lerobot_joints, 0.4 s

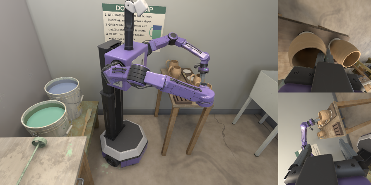R joints 122 27 41 71 40 -80 14, 587 -59 1091, -13 88 -45, 6 -45 -89, 94. L joints 117 62 41 75 -34 -69 51, 577 442 902, 20 -27 -94, 55 -77 33, 10. Torso joints 734. Base. Camera 573 -911 1629, -34 73 -60, 89 45 5
{"right_j1.pos": 121.7, "right_j2.pos": 26.7, "right_j3.pos": 40.7, "right_j4.pos": 70.8, "right_j5.pos": 39.8, "right_j6.pos": -79.6, "right_j7.pos": 13.6, "right_grip.pos": 100, "left_j1.pos": 117.5, "left_j2.pos": 62.2, "left_j3.pos": 41.1, "left_j4.pos": 75.1, "left_j5.pos": -34.3, "left_j6.pos": -69.3, "left_j7.pos": 51.4, "left_grip.pos": 11, "t1.pos": 734.4, "forward.pos": 0.0, "left.pos": 0.0, "turn_left.pos": 0.0}

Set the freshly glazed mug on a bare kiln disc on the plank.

{"right_j1.pos": 121.6, "right_j2.pos": 26.7, "right_j3.pos": 40.7, "right_j4.pos": 70.7, "right_j5.pos": 39.8, "right_j6.pos": -79.6, "right_j7.pos": 13.7, "right_grip.pos": 100, "left_j1.pos": 116.9, "left_j2.pos": 62.1, "left_j3.pos": 40.9, "left_j4.pos": 75.0, "left_j5.pos": -34.4, "left_j6.pos": -68.4, "left_j7.pos": 51.3, "left_grip.pos": 27, "t1.pos": 734.4, "forward.pos": 0.0, "left.pos": 0.0, "turn_left.pos": 0.0}
